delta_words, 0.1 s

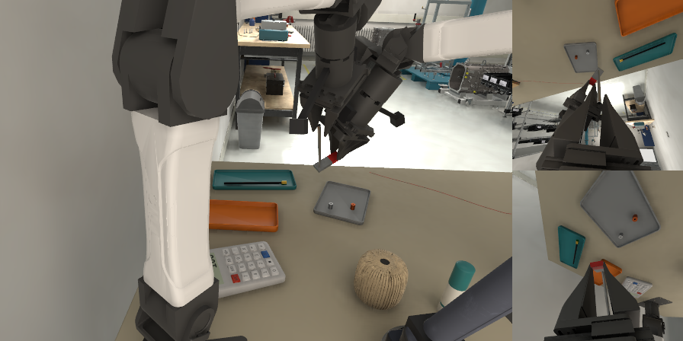R 188 293 649, -44 89 13, 51 37 -77, 19. L 122 205 558, 21 83 51, -80 -16 58, 22. Camera 425, 2 47 88, 100 -3 0

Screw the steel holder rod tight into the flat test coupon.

R right 0 close 10 L right 2 down 1 away 1 tipnear 6 ccw 21 tipright 13
